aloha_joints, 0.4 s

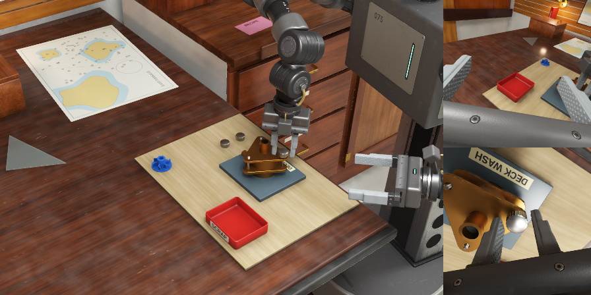R joints 110 -8 -106 92 -70 19 138, 463 50 100, 0 0 -100, -79 61 0, 35. L joints 6 52 33 131 -60 6 -101, 481 352 255, 74 -66 -11, -67 -74 -5, 110. Torso joints 619. Base. Camera 1146 1081 1065, -35 -71 -62, -90 44 1
[0.102, 0.904, 0.581, 2.286, -1.046, 0.106, -1.762, 1.00, 1.924, -0.132, -1.852, 1.606, -1.226, 0.336, 2.408, 0.32, 0.619, 0.000, 0.000, 0.000]

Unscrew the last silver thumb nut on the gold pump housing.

[0.103, 0.906, 0.581, 2.286, -1.046, 0.106, -1.760, 1.00, 1.900, -0.127, -1.813, 1.597, -1.275, 0.316, 2.811, 0.32, 0.618, 0.000, 0.000, 0.000]
